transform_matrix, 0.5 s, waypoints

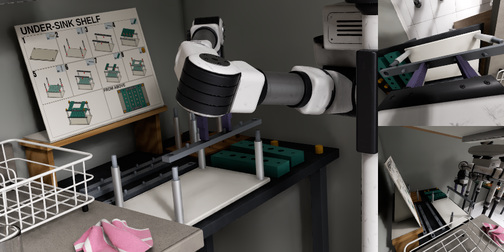R 541 64 1042, 1 0 -100, 0 100 0, 73. Base. Camera -320 1098 1406, 65 -72 -25, -75 -65 -9
matrix: -1.000 -0.003 0.008 0.541 -0.003 1.000 -0.003 0.064 -0.008 -0.003 -1.000 1.042; gripper: 0.073
base: 0.000 0.000 0.000

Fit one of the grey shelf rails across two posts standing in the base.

matrix: -1.000 0.002 0.004 0.534 0.002 1.000 -0.005 0.064 -0.004 -0.005 -1.000 1.037; gripper: 0.063
base: 0.000 0.000 -0.001
